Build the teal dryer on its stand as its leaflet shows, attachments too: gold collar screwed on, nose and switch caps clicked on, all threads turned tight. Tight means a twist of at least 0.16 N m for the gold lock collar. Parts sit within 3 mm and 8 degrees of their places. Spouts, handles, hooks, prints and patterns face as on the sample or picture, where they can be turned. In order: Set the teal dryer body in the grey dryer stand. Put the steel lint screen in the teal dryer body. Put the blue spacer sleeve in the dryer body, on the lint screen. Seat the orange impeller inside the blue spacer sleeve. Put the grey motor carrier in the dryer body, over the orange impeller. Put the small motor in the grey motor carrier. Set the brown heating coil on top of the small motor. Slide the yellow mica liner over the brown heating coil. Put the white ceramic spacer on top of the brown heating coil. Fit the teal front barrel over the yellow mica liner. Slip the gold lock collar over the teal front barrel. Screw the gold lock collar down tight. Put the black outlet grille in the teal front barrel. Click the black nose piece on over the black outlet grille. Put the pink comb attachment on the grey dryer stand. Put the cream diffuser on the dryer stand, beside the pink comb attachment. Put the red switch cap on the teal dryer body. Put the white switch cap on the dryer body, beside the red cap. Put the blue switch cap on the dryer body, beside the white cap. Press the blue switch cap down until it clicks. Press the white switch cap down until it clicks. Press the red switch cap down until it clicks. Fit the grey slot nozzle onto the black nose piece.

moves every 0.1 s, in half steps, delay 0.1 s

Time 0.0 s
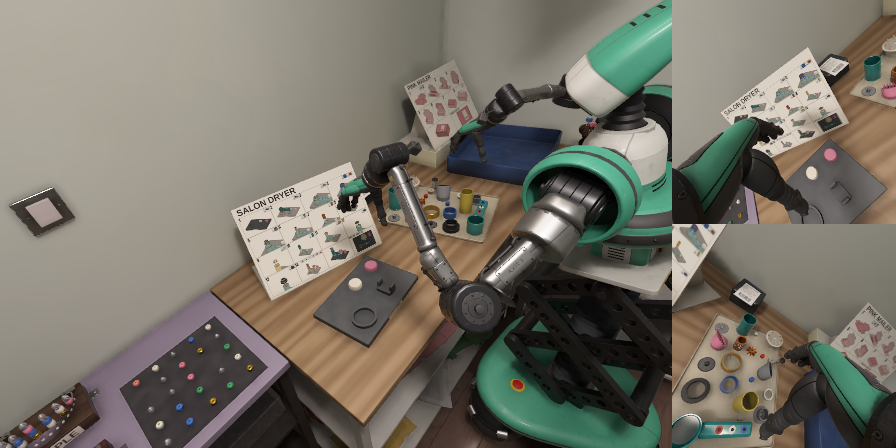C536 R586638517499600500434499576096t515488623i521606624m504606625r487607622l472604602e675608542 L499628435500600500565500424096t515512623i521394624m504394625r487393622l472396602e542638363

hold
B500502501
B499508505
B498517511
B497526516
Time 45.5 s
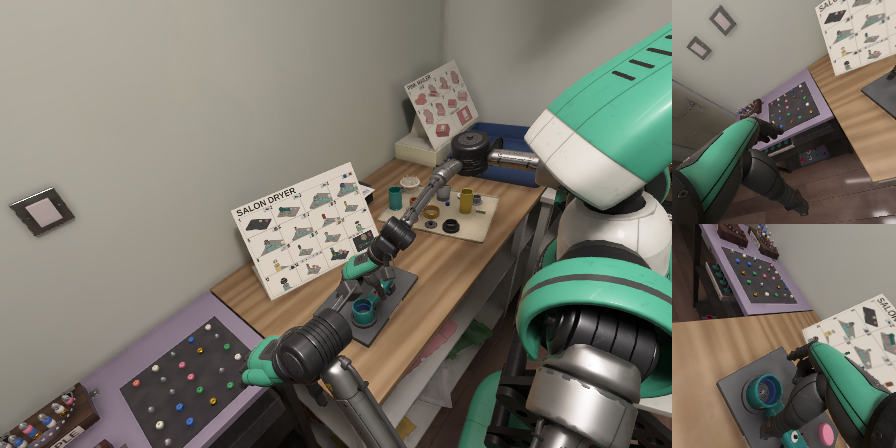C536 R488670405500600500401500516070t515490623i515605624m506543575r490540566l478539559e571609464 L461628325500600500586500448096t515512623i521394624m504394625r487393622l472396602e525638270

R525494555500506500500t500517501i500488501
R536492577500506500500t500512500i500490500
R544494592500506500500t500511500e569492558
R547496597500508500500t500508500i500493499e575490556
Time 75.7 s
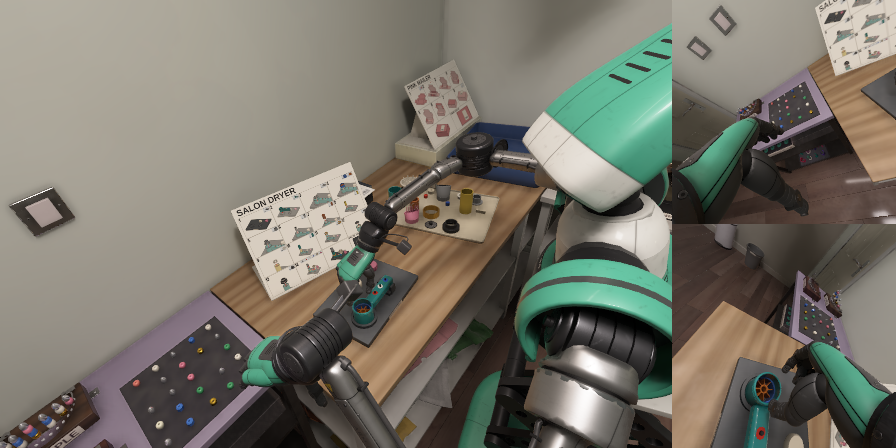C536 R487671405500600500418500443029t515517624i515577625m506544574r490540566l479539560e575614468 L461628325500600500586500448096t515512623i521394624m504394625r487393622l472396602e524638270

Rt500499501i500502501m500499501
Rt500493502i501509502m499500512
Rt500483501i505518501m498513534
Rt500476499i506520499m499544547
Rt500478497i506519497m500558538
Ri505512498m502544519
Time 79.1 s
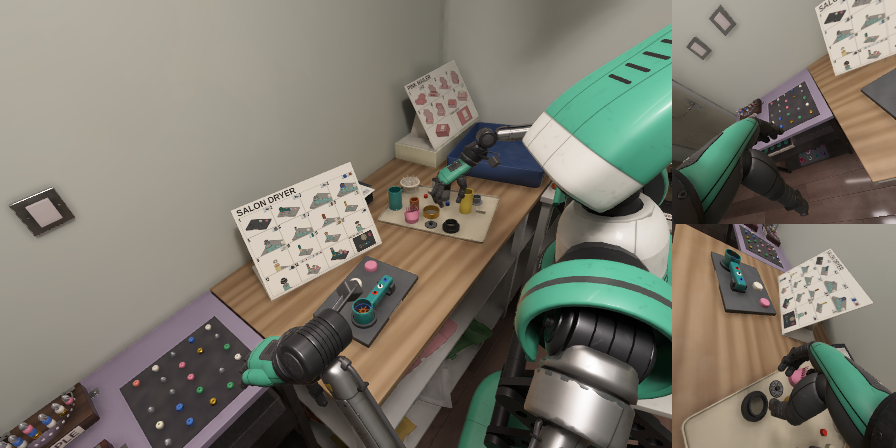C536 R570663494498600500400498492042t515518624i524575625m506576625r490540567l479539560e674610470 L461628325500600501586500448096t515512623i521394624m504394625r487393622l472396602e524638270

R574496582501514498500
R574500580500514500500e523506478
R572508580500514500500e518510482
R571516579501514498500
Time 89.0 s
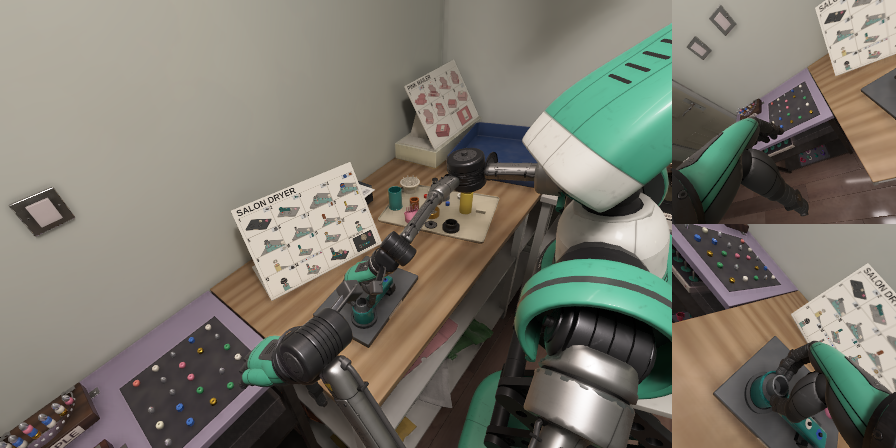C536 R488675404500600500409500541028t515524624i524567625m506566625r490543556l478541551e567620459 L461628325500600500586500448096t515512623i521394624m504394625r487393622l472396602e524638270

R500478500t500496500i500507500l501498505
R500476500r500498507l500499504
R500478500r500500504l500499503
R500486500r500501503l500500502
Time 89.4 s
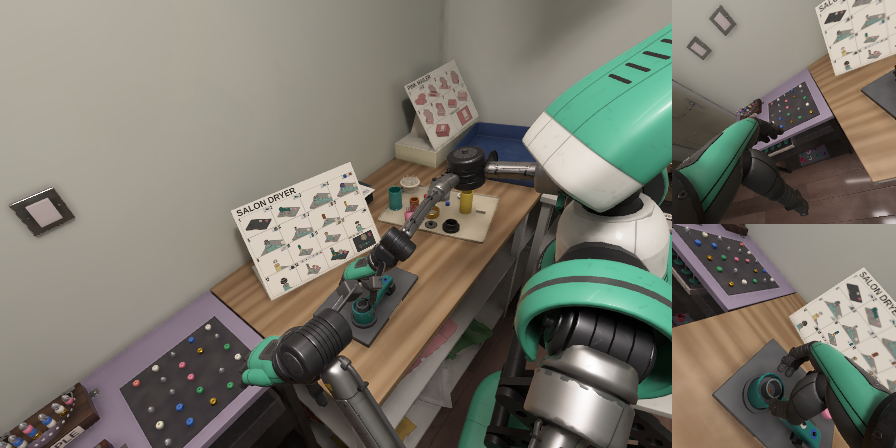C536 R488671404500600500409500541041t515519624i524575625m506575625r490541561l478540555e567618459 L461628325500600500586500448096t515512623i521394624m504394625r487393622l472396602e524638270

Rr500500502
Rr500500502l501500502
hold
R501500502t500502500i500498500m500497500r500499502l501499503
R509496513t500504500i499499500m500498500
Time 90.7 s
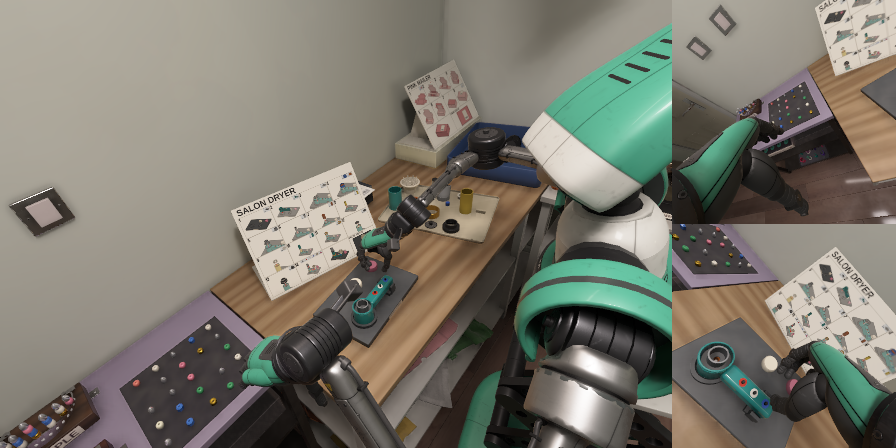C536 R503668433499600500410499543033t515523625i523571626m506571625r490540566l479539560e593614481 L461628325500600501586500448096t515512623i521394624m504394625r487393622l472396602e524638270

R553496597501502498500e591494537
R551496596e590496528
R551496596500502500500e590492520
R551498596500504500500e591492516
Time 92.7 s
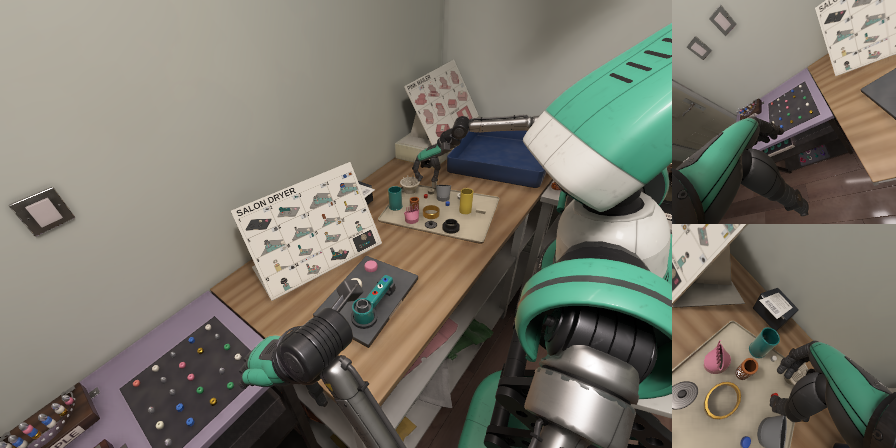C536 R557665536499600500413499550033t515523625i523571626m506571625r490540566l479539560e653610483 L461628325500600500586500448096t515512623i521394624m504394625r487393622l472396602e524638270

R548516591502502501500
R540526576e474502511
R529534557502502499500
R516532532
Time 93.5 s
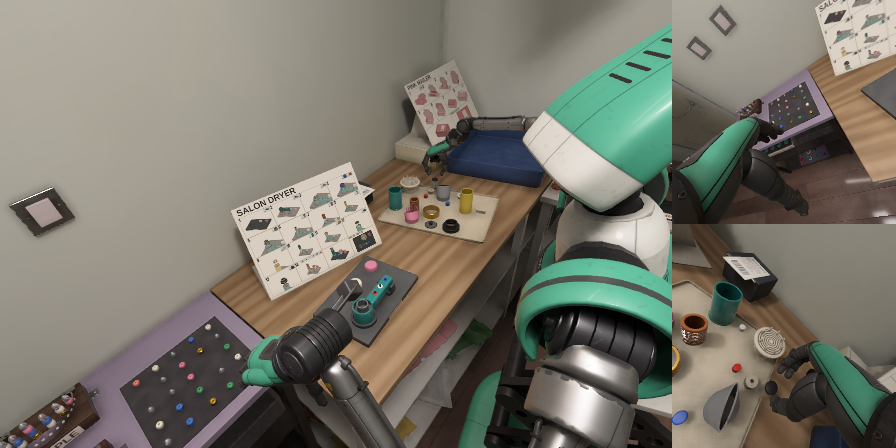C536 R570675559499600500415499552033t515523625i523571626m506571625r490540566l479539560e645612486 L461628325500600500586500448096t515512623i521394624m504394625r487393622l472396602e524638270

hold
R501508498
R501516498
R501522498
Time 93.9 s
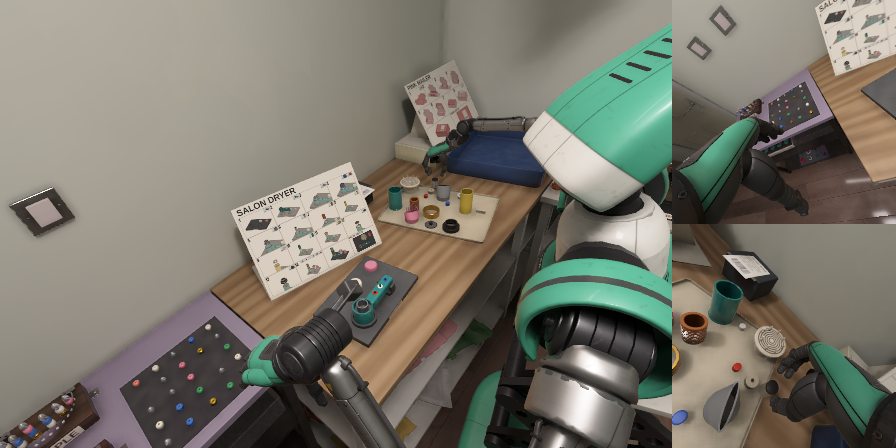C536 R570677559499600501415499552033t515523625i523571626m506571625r490540566l479539560e645613486 L461628325500600500586500448096t515512623i521394624m504394625r487393622l472396602e524638270

R500524500
R500522500
R498516499
R501508498
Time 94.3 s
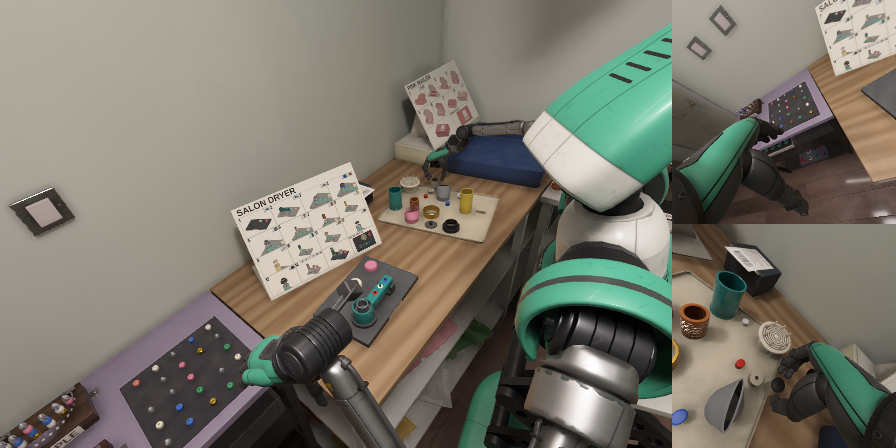C536 R570681559499600500415499552033t515523625i523571626m506571625r490540566l479539560e644614486 L461628325500600500586500448096t515512623i521394624m504394625r487393622l472396602e524638270

hold
R500500500
hold
Rt500504500i500497500m500497500
R500502500t500506500i500495500m500495500
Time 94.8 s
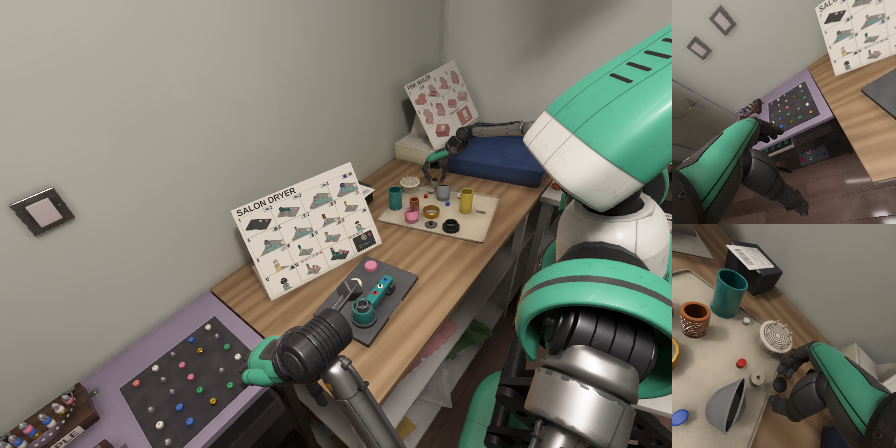C536 R569682559499600500415499552033t515523625i523571626m506571625r490540566l479539560e644614486 L461628325500600500586500448096t515512623i521394624m504394625r487393622l472396602e524638270

R500504500i500494500
Rt500505500i500494500m500495500
Rt500505500i500494500m500495500
Ri500494500m500495500
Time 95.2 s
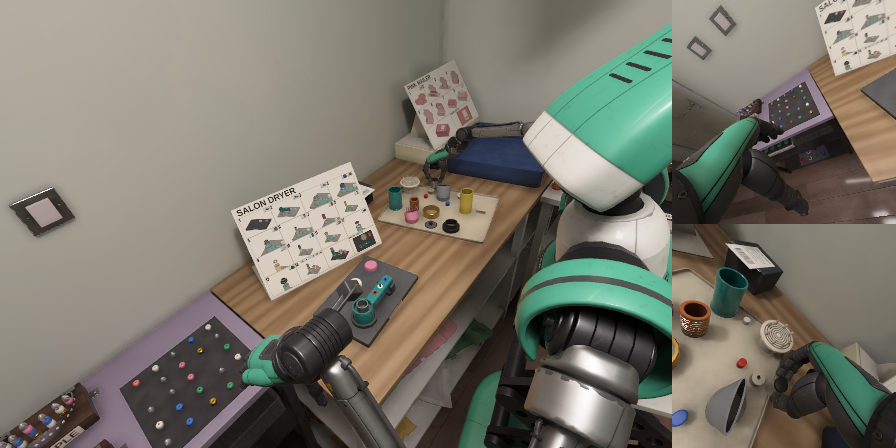C536 R569683559499600500415499552021t515529625i523564626m506565625r490540566l479539560e644614486 L461628325500600500586500448096t515512623i521394624m504394625r487393622l472396602e524638270

Rt500500499i500499500m500495500
Rt501515495i499493497m500494497r500500499l500500499
Rt503530488i498487494m499489494r500500497l500500497
Rt504535485i498484494m499486493l501500497
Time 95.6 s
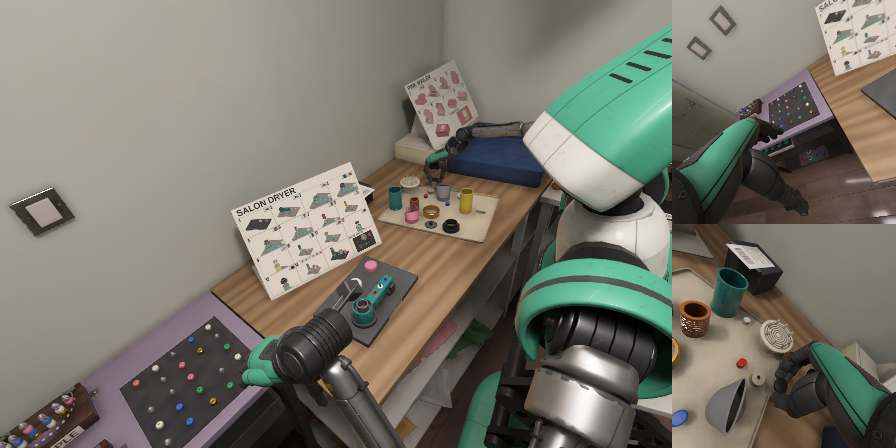C536 R569683559499600501415499552017t515530624i524562625m507562625r490540565l479539559e644614486 L461628325500600500586500448096t515512623i521394624m504394625r487393622l472396602e524638270

Rt504533486r500500497
Ri497484494m499485493r500500497l501501497
hold
Rr500500497
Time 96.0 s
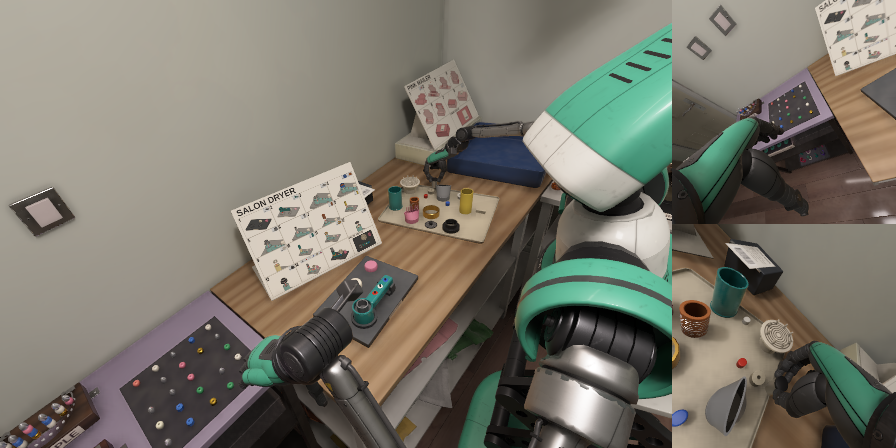C536 R569683559499600501415499552015t515533624i525562625m506563625r490540562l479539556e644614486 L461628325500600500586500448096t515512623i521394624m504394625r487393622l472396602e524638270

Rr500501497l500500498
R500496500
R500486500i497483493r500501497l500500498
R500472500
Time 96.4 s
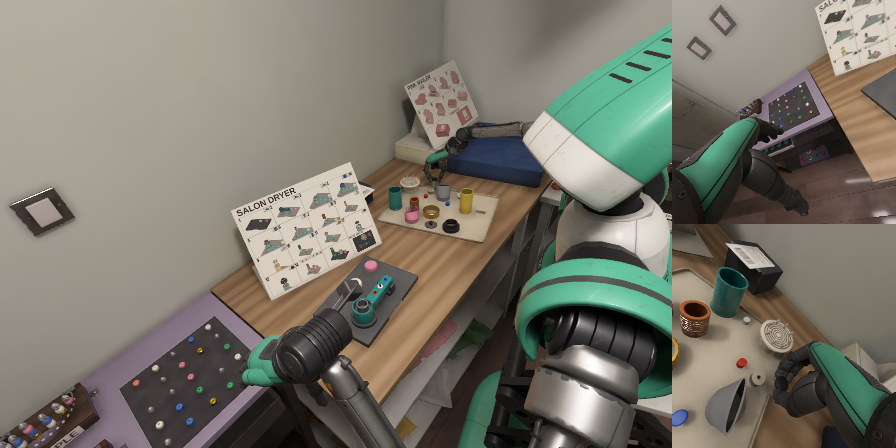C536 R569683559499600500415499552014t515533624i524562625m505563625r490541559l479540553e644614486 L461628325500600500586500448096t515512623i521394624m504394625r487393622l472396602e524638270

R499454496
R494442486r500501499l500501499
R483436466t505534484i496482493m501484492
R471442443t505535482i496481492m501483491
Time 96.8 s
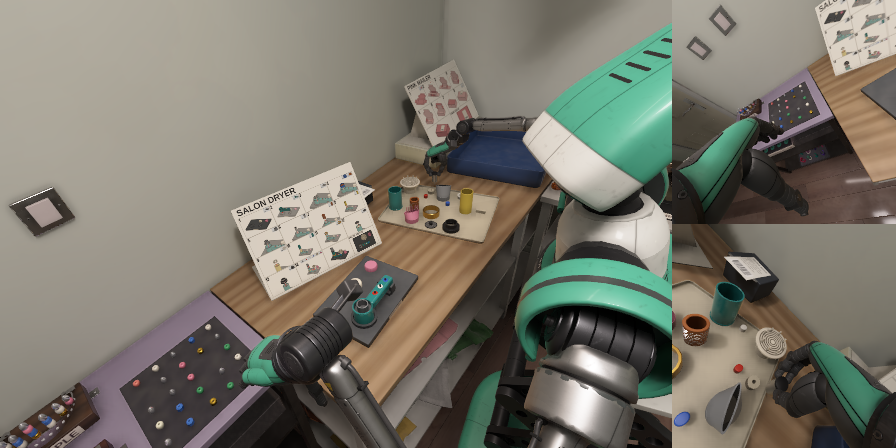C536 R569674558499600501415499552014t515533624i525561625m505562625r490542557l479540552e647612485 L461628325500600500586500448096t515512623i521394624m504394625r487393622l472396602e524638270

R461452426t505535483r499501499l500501499
R456464414m499483492
R452476407
R453482405498500501500
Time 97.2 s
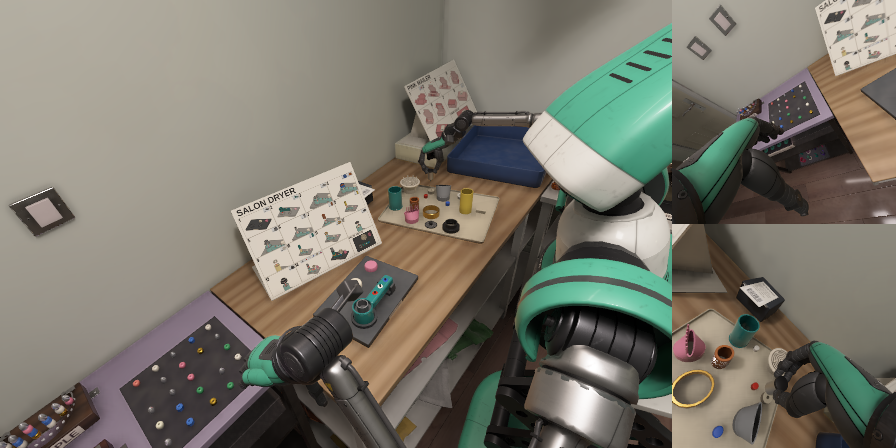C536 R560663541499600501415499552014t514533624i526561625m508563625r490543556l478542551e653610483 L461628325500600500586500448096t515512623i521394624m504394625r487393622l472396602e524638270

R451488404
R451490404
R451492404t507535483m498482491
R451492404
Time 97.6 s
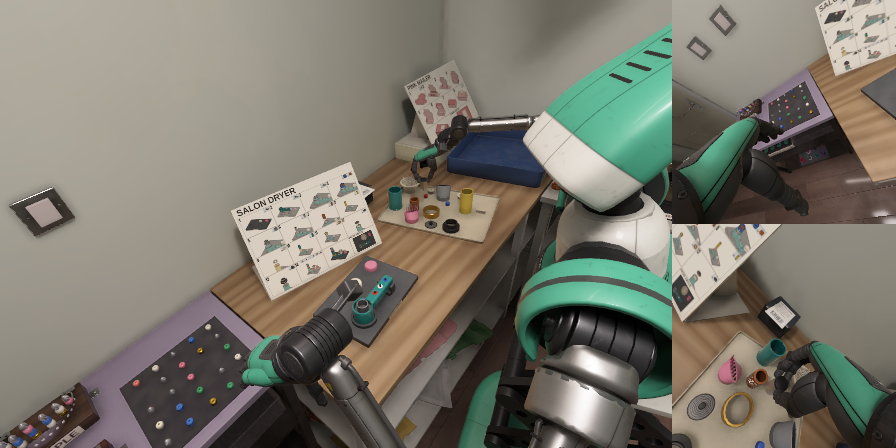C536 R551660522499600501415499552014t514533624i526561625m508563625r490543556l478542551e653610483 L461628325500600500586500448096t515512623i521394624m504394625r487393622l472396602e524638270

R451492404e469498512
R451492404e463494512
R450492406
R451492404
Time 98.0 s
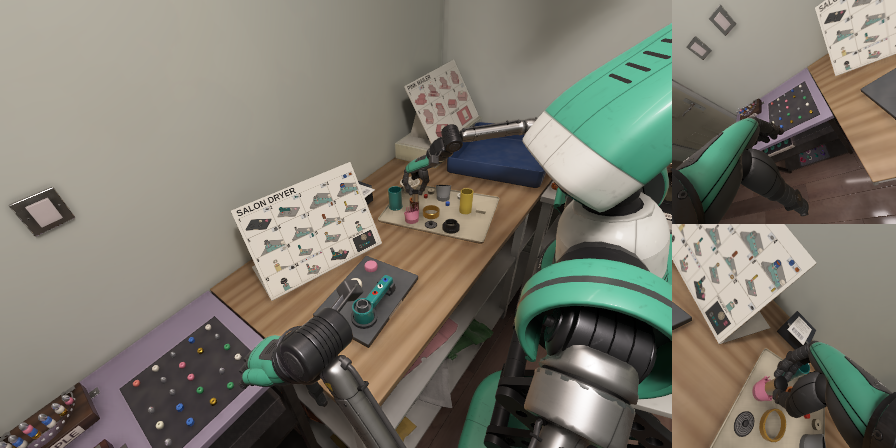C536 R540659502499600501415499552014t515533624i526561625m508563625r490543556l478542551e647609485 L461628325500600500586500448096t515512623i521394624m504394625r487393622l472396602e524638270

R451494404
R451494404
R451492404
R453494405e422494504
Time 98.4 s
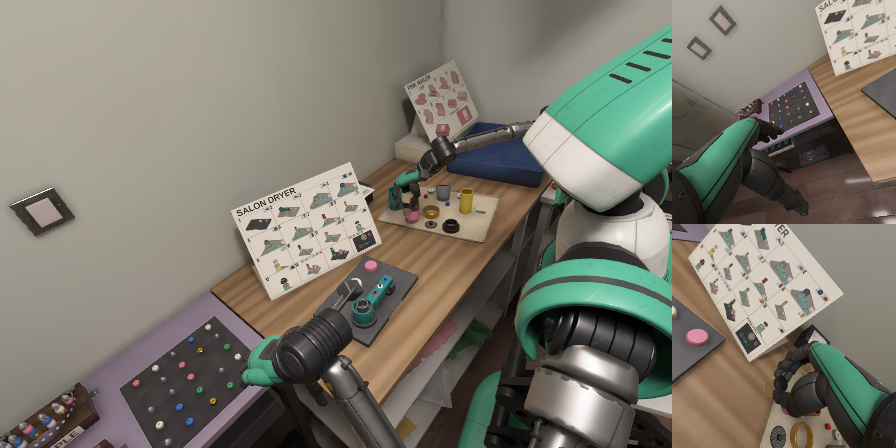C536 R529658481499600500415499552014t515533624i526561625m508563625r490543556l478542551e635610488 L461628325500600500586500448096t515512623i521394624m504394625r487393622l472396602e524638270

R453494405t507536483i494480492m497482491
R451494404
R451494404
R451496404
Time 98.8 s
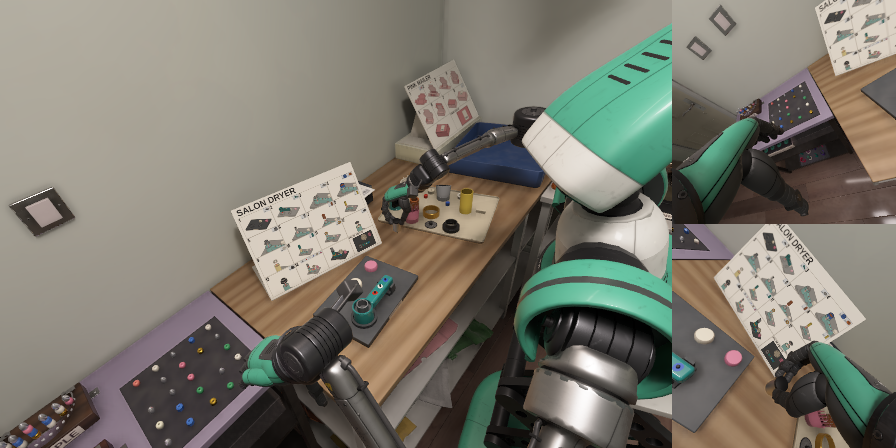C536 R518657460499600500415499552015t517533624i523562625m505562625r490543556l478542551e616609488 L461628325500600500586500448096t515512623i521394624m504394625r487393622l472396602e524638270

R451494404e406494472
R453494405t501535483m501485493e406490464
R453496405e409494456
R451498404t498535483e411498449
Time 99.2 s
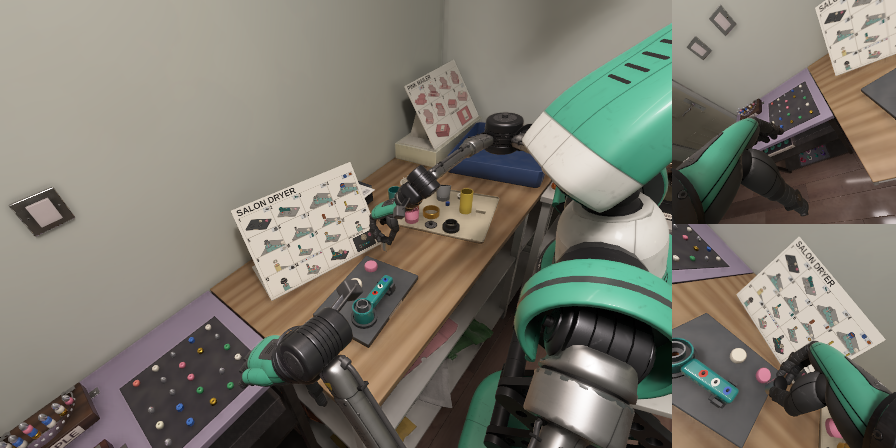C536 R508656440499600500415499552014t521533624i521563626m505560624r490543556l478542551e596608482 L461628325500600500586500448096t515512623i521394624m504394625r487393622l472396602e524638270

R451498404e416500444
R453502405e421502437
R454510407t497535483e426504432
R456516414e435506431
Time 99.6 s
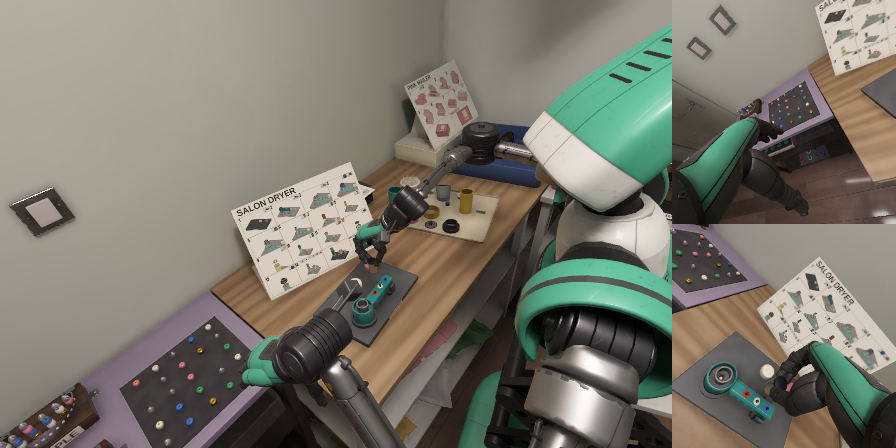C536 R497656419499600500415499552014t520533624i521563626m506561625r490543556l478542551e577608470 L461628325500600500586500448096t515512623i521394624m504394625r487393622l472396602e524638270

R465526434
R478532456t497534483m500485492
R490534478
R498526493
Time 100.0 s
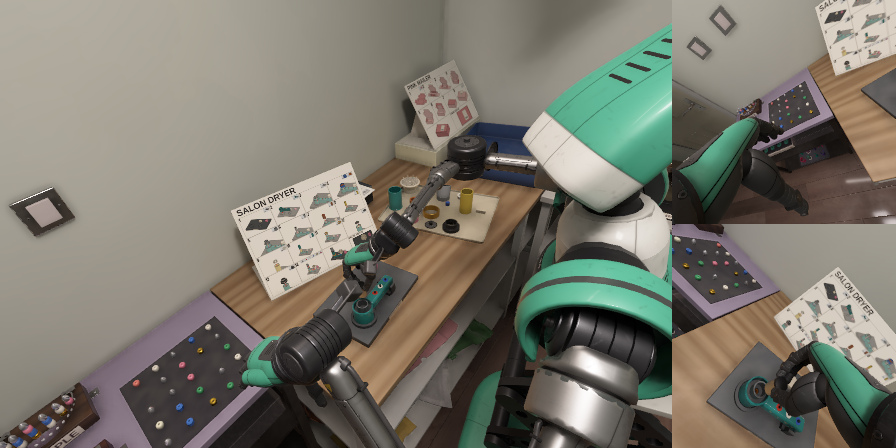C536 R489662403499600500415499552015t517533624i521563626m506562625r490543556l478542551e565612457 L461628325500600500586500448096t515512623i521394624m504394625r487393622l472396602e524638270

R500514500
Ri499480492m498482491
hold
hold
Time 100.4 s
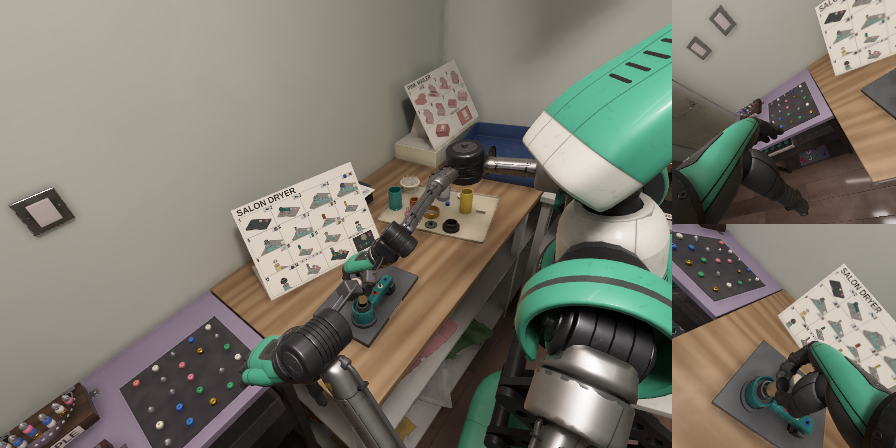C536 R489665403499600500415499552014t509533623i523560625m506564625r490543556l478542551e565613457 L461628325500600500586500448096t515512623i521394624m504394625r487393622l472396602e524638270

Rt509534484i497483492m500480489
Rt509527489i497487495m501483492
Rt510524492i498490496m500485493
Rt510524491
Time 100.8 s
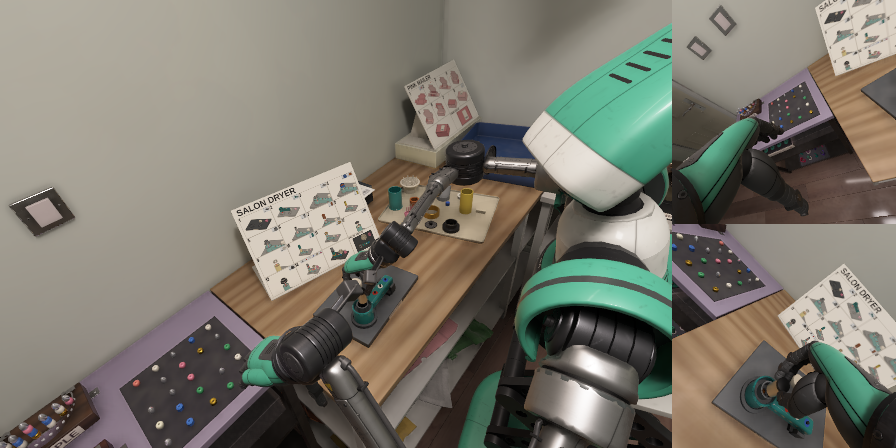C536 R489665403499600500415499552014t509533623i524559625m507564625r490543556l478542551e565613457 L461628325500600500586500448096t515512623i521394624m504394625r487393622l472396602e524638270

hold
hold
R500500500t504525490i497487495m500487494
R500504500502500501500
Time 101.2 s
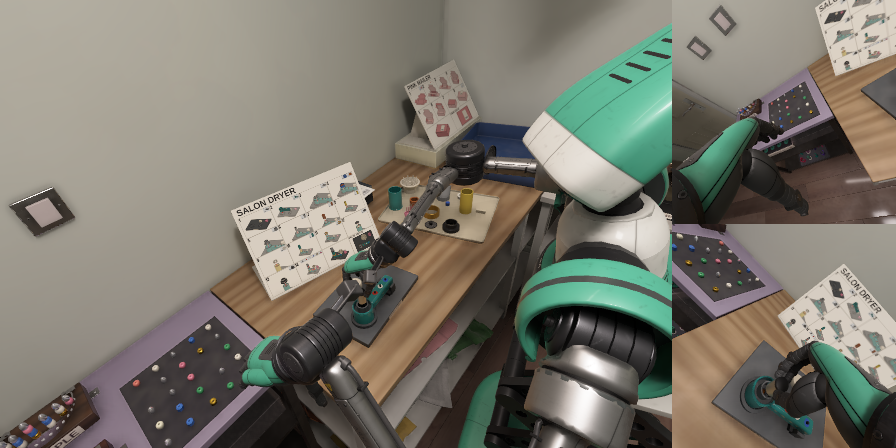C536 R489665403499600500415499552015t515532624i524561625m505563625r490543556l478542551e565613457 L461628325500600500586500448096t515512623i521394624m504394625r487393622l472396602e524638270

R500508500
R498510499502500499500
R499510498
R501510498
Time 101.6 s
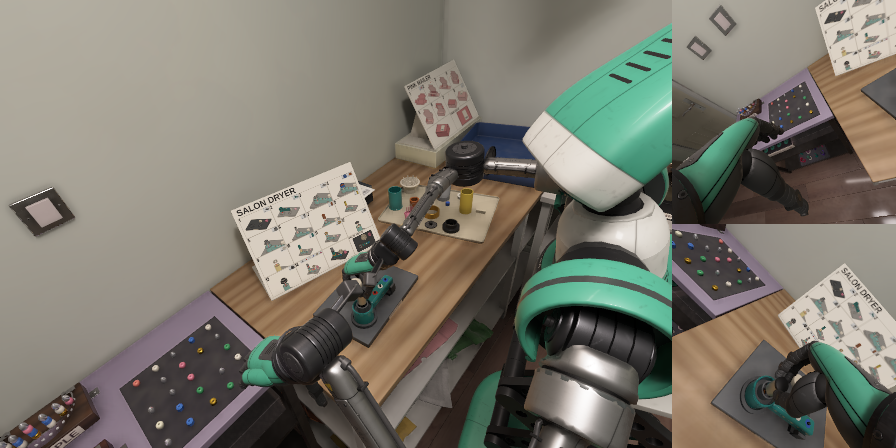C536 R488667403499600501415499552015t514532624i524561625m506563625r490543556l478542551e565614456 L461628325500600500586500448096t515512623i521394624m504394625r487393622l472396602e524638270

R502508501
hold
Rt504527489i497485494
Rt504531487i497483493m500485493
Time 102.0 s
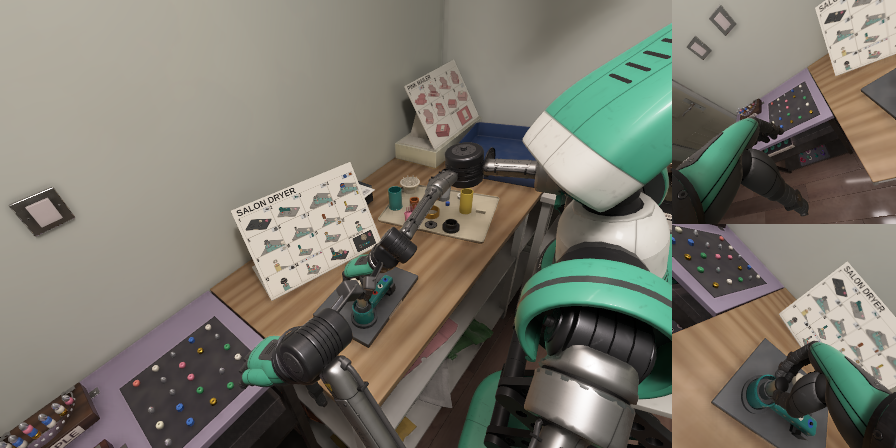C536 R488668403499600502415499552015t514532624i524561625m506563625r490543556l478542551e565614456 L461628325500600500586500448096t515512623i521394624m504394625r487393622l472396602e524638270

Rt505534484i497482492m500483491
Rt505536483i496481492
R500500500
R500506500
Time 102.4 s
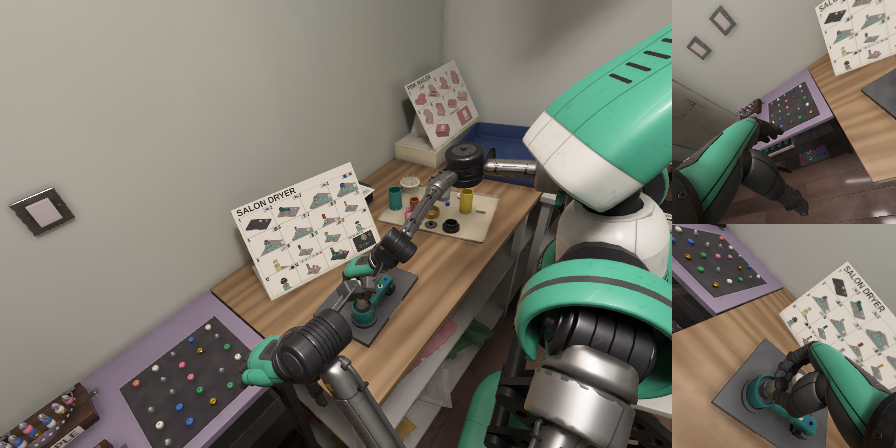C536 R488668403499600502415499552014t514532624i524560625m507563624r490543556l478542551e565614456 L461628325500600500586500448096t515512623i521394624m504394625r487393622l472396602e524638270

R502514501
R502520501
R503524503
R504526501
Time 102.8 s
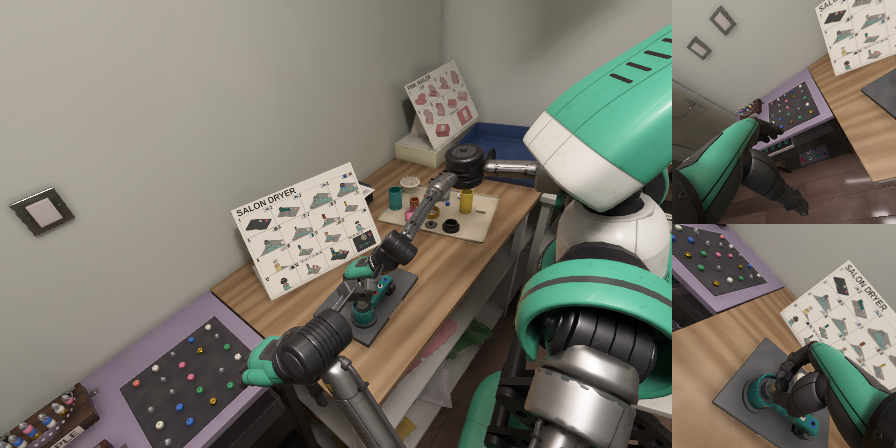C536 R488671403499600502415498552015t514531624i522561625m507563624r490543556l478542551e565616456 L461628325500600500586500448096t515512623i521394624m504394625r487393622l472396602e524638270

R504526501e502504501
R504526501
R506522502
R506524502
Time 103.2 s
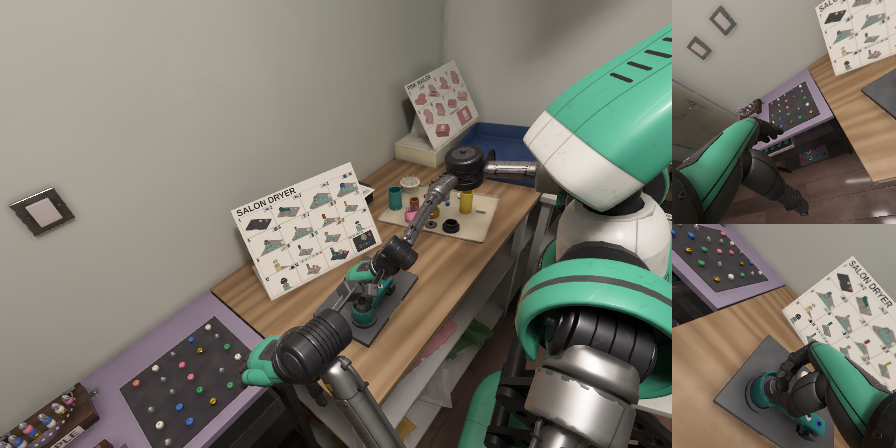C536 R488674403498600502415498552015t514531624i522561625m507563624r490543556l478542551e565616456 L461628325500600500586500448096t515512623i521394624m504394625r487393622l472396602e525638270

R503522503
R503516503
R503510503t506537482i499482493m498483493
R501502502
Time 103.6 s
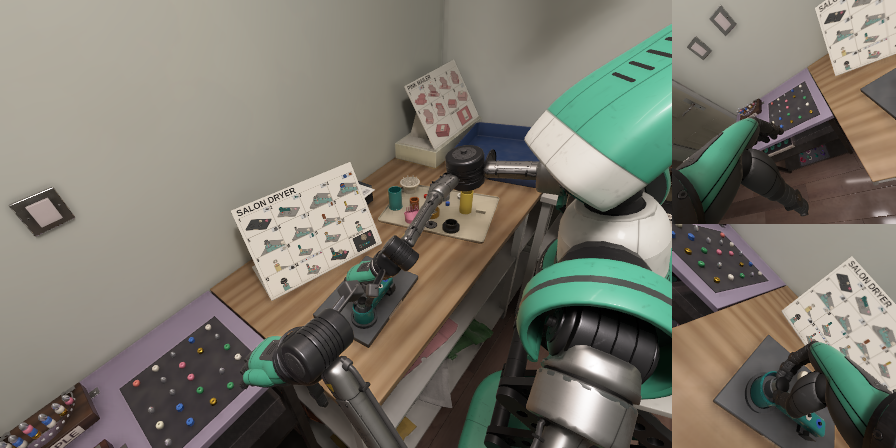C536 R489674403498600502415498552015t514532624i522561625m507563624r490543556l478542551e565616456 L462628325500600500586500448096t515512623i521394624m504394625r487393622l472396602e525638270

R501498502
R499498502
R500498500
hold
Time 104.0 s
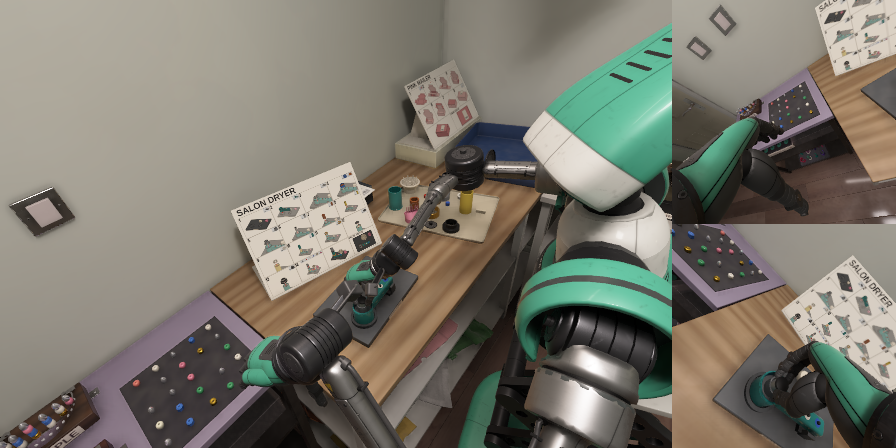C536 R489673404499600502415499552014t515532624i524561625m504562624r490543556l478542551e565616456 L461628325500600500586500448096t515512623i521394624m504394625r487393622l472396602e525638270

hold
hold
Rt505536482i496481492
hold
hold
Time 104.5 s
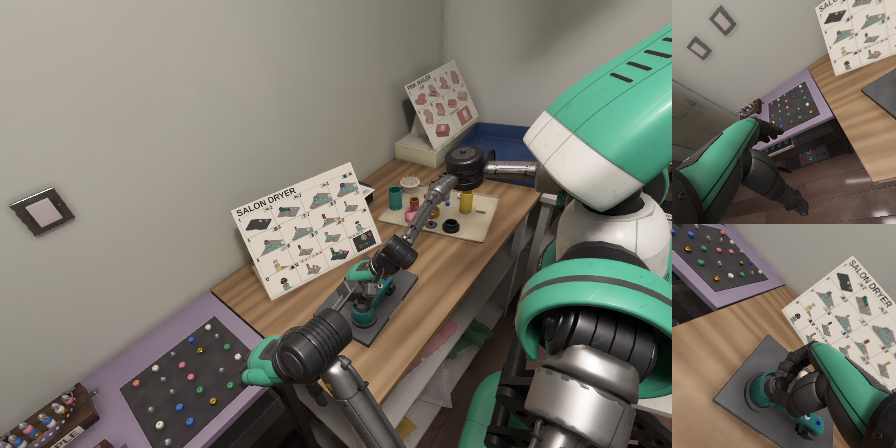C536 R489673403499600502415499552014t514532624i523561625m504562624r490543556l478542551e565616456 L461628325500600500586500448096t515512623i521394624m504394625r487393622l472396602e525638270

hold
Rt502519493i499490496m501491496
R500498500t501500500i501500500m500499500
Rt500499500i500501500m500501500
Rt500499500i499502500m500502500
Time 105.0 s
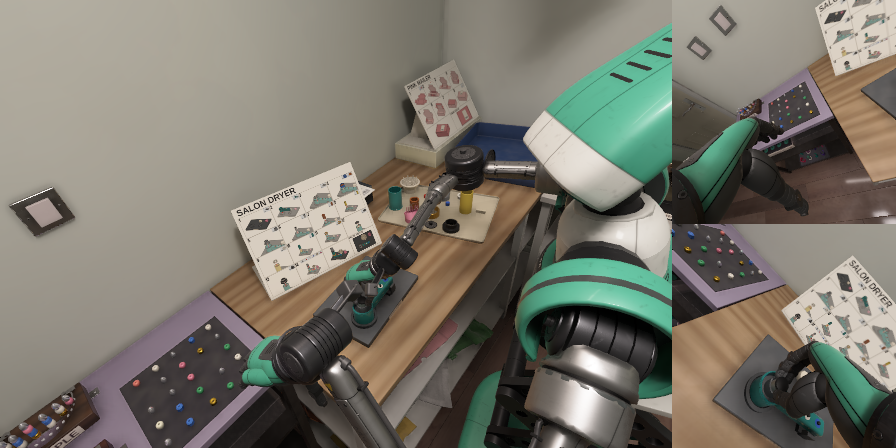C536 R489673403499600502415499552016t515531624i524562625m504562625r490543556l478542551e565616456 L461628325500600500586500448096t515512623i521394624m504394625r487393622l472396602e525638270

R500494500t500499500i499502500m500502500
R500488500t500498500i500502500m500503500
R502478501t500491500i500508500m500509500r500499504l500499503
R502468501t500492500i500507500m501508500
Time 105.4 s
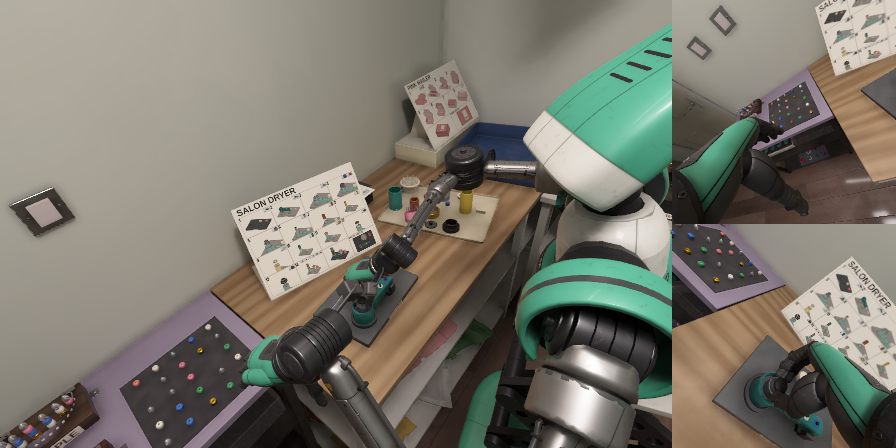C536 R488672403499600502415499552021t515529624i523564625m504565625r490543556l478542551e565616456 L461628325500600500586500448096t515512623i521394624m504394625r487393622l472396602e525638270

R501466498t500495500m502505500r500498507l501498506
R501472498m502500500l501499503
Rr500500504
R500494500r500500502l500500502
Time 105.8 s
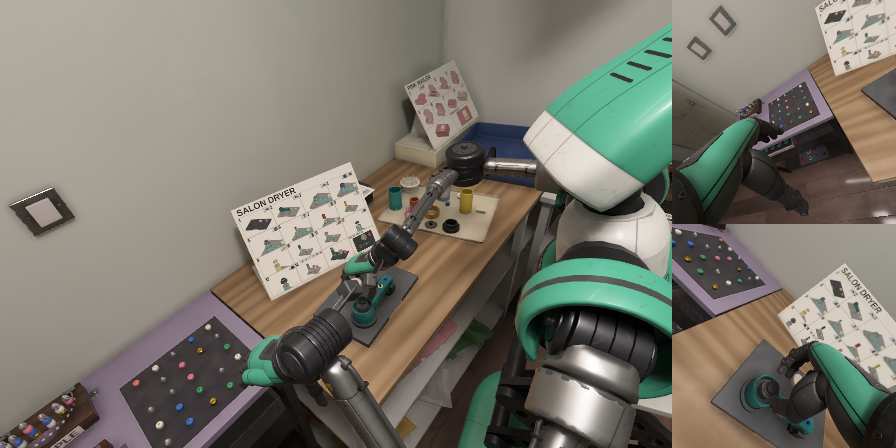C536 R489666403499600502415499552035t515522624i523571625m506572625r490541562l478540556e565613456 L461628325500600500586500448096t515512623i521394624m504394625r487393622l472396602e525638270

Rr500500502
hold
R501500502t500497500i500503500m500503500r500500502l501500502
R507498512500502500500t500495500i500506500m500506500e505492510
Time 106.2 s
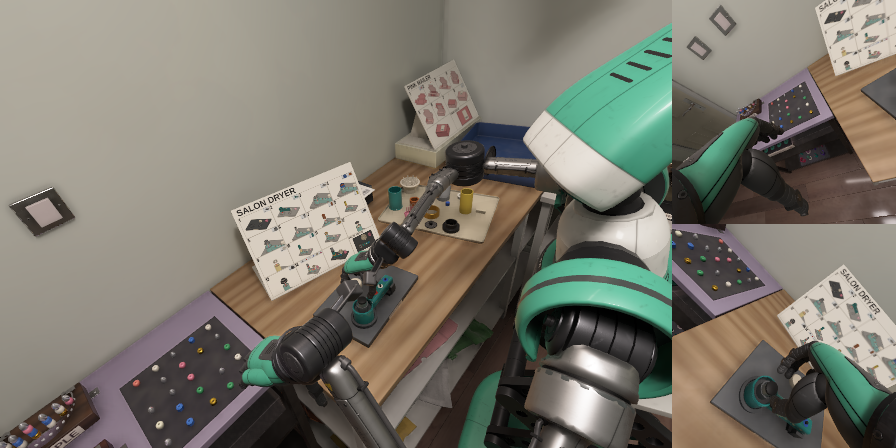C536 R489665403499600502415499552034t515522624i523571625m506571625r490541565l478540558e565613456 L461628325500600500586500448096t515512623i521394624m504394625r487393622l472396602e525638270

R512496529500504500500i500505500
R522494552500510500500
R532494574500514500500
R539496588500516500500e551496559
